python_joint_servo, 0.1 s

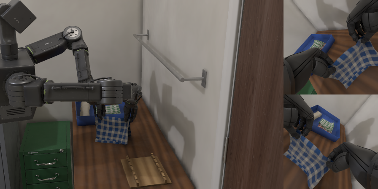R joints 92 25 -109 82 109 -41 -13, 547 -6 114, -15 0 -99, 45 89 -7, 2, tips 13 34 102, 17 48 104, 4 50 104, -10 46 102, -23 48 92. L joints 113 11 -130 118 72 -77 160, 445 61 114, 5 -13 -99, -65 -75 6, 4, tips 14 -33 102, 17 -48 104, 3 -52 104, -11 -46 102, -23 -48 92. Torso joints 701. Base. Camera -5 -1434 781, 38 86 -33, 92 -40 2
right.servo_j([1.601, 0.432, -1.894, 1.433, 1.910, -0.716, -0.226])
right.gripper.move(0.002)
right.move_thumb(0.013, 0.034, 0.102)
right.move_index(0.017, 0.048, 0.104)
right.move_middle(0.004, 0.050, 0.104)
right.move_ring(-0.010, 0.046, 0.102)
right.move_little(-0.023, 0.048, 0.092)
left.servo_j([1.965, 0.189, -2.261, 2.066, 1.261, -1.338, 2.798])
left.gripper.move(0.004)
left.move_thumb(0.014, -0.033, 0.102)
left.move_index(0.017, -0.048, 0.104)
left.move_middle(0.003, -0.052, 0.104)
left.move_ring(-0.011, -0.046, 0.102)
left.move_little(-0.023, -0.048, 0.092)
torso.move(0.701)
base.move(0.000, 0.000, 0.000)

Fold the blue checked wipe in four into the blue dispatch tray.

right.servo_j([1.675, 0.423, -1.921, 1.480, 1.889, -0.730, -0.082])
right.gripper.move(0.000)
right.move_thumb(0.013, 0.035, 0.102)
right.move_index(0.017, 0.046, 0.104)
right.move_middle(0.004, 0.051, 0.104)
left.servo_j([2.037, 0.263, -2.258, 2.124, 1.275, -1.298, 2.707])
left.gripper.move(0.000)
left.move_thumb(0.013, -0.035, 0.101)
left.move_index(0.017, -0.046, 0.103)
left.move_middle(0.003, -0.051, 0.104)
